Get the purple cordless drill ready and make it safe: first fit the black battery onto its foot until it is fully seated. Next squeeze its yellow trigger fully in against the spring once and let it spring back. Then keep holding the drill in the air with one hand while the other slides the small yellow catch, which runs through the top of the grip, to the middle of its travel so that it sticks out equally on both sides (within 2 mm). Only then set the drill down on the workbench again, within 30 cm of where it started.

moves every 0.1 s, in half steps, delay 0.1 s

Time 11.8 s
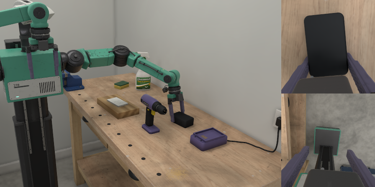C521 R409583508500600500413500450080e338542496 L554669595516597480423500436069e473586617

R496454501e502454502 L496446501e498454502
R494446501e505454503 L494436501e498452502
R494448501e504456501 L496442501e500454500
R496454501e504456501 L496452501e502458498
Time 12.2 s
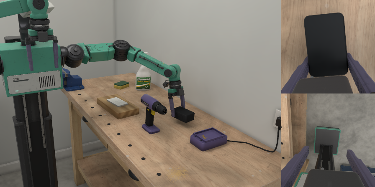C521 R409574508500600500413500450080e338535496 L554659595516597481423500436069e473578618

R498456500e504458501 L498454500e500460500
R498462500e502460500 L498458500e500462500
R496474501e499464496 L496470501e503468495
hold
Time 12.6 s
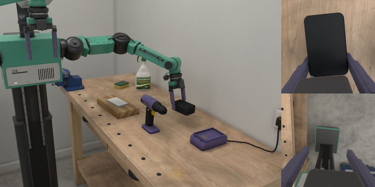C521 R410564508500600500413500450080e338524496 L554649595516597480423500436069e473568618

R494498501 L496496501500500498500
hold
hold
hold
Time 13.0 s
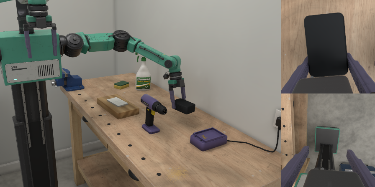C521 R409564508500600500413500450080e338523496 L554649595517597481423500436069e473567618

R507510503496494491500 L496468501
R521524502492486479500 L494440499
R535536502490478467500 L494412499
R545544502487474460500 L491394498498502498500
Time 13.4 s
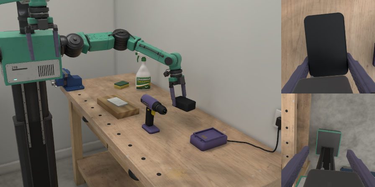C521 R412566509507600497416504446080e337524495 L554644595517597481423500436069e472565619

R551548503486472456500 L483390487500510500500
R554548504486470456500 L471398473502522500500
R554546506486470456500 L453424452504538501500
R554546506486470456500e478530480 L433452433504554501500
